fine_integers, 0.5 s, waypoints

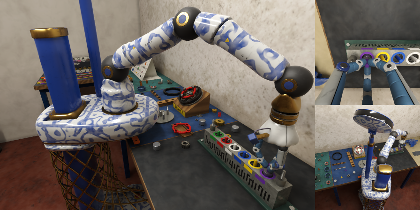R 542 -337 115, -1 0 -100, 18 98 0, 5, tips 0 -11 146, 8 4 146, -9 5 146. Base. Camera 219 -753 509, 1 91 -41, 100 -2 -4
54181,-33700,11528,-2898,-31225,-43,456,0,-1143,14625,846,392,14572,-895,466,14629,0,0,0

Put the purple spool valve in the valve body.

54137,-33731,9441,-2898,-31238,-42,780,0,-1347,14646,1006,522,14617,-1092,603,14661,6,-3,0
